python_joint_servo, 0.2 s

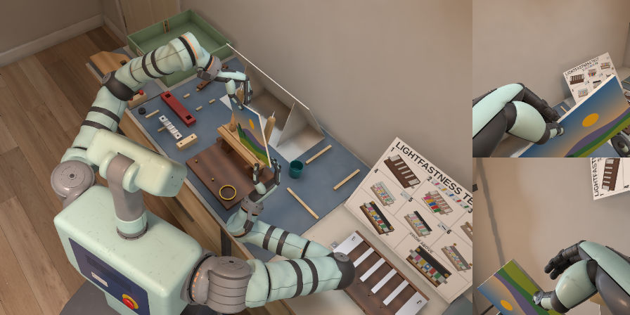R joints 60 57 -81 137 -36 -124 -90, 409 -146 320, 28 41 87, 82 -58 1, 29, tips 12 18 104, 18 60 105, 4 60 105. L joints 103 43 -36 95 120 -95 89, 466 -42 441, -24 -50 -83, -87 48 -3, 0, tips 12 -32 104, 18 -43 106, 2 -44 104. Torso joints 203. Base. Camera -150 -394 1192, 50 30 -81, 53 -85 1
right.servo_j([1.043, 0.989, -1.421, 2.386, -0.623, -2.168, -1.569])
right.gripper.move(0.029)
right.move_thumb(0.012, 0.018, 0.104)
right.move_index(0.018, 0.060, 0.105)
right.move_middle(0.004, 0.060, 0.105)
left.servo_j([1.793, 0.747, -0.635, 1.655, 2.093, -1.658, 1.559])
left.gripper.move(0.000)
left.move_thumb(0.012, -0.032, 0.104)
left.move_index(0.018, -0.043, 0.106)
left.move_middle(0.002, -0.044, 0.104)
torso.move(0.203)
base.move(0.000, 0.000, 0.000)

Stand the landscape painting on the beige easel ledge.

right.servo_j([0.926, 1.009, -1.314, 2.368, -0.623, -2.182, -1.371])
right.move_index(0.018, 0.059, 0.105)
right.move_middle(0.004, 0.059, 0.105)
left.servo_j([1.788, 0.722, -0.713, 1.566, 2.086, -1.776, 1.504])
left.move_thumb(0.019, -0.071, 0.078)
left.move_index(0.015, -0.013, 0.087)
left.move_middle(0.005, -0.032, 0.097)
torso.move(0.205)
